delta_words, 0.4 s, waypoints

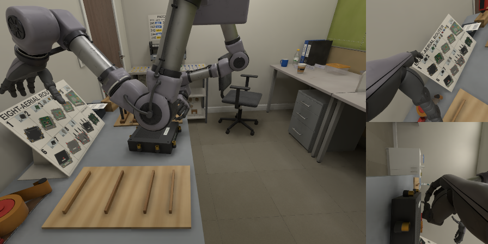R -56 424 827, -59 52 -62, 55 -30 -78, 0, tips 15 37 108, 22 54 109, 5 44 66, -12 41 60, -27 38 53. L -410 196 521, 0 100 0, 89 0 -46, 96, tips 15 37 107, 29 -132 104, 5 -133 105, -19 -133 101, -45 -125 82. Base. Camera 1366, -2 47 88, 100 3 0

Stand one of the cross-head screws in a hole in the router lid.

R left 1 down 10 away 1 ccw 1 tipleft 3t501503498i500497499m500500500r500500500l500500500 L right 0t500500500i500500499m500500500r500500500l500500500 B500500500
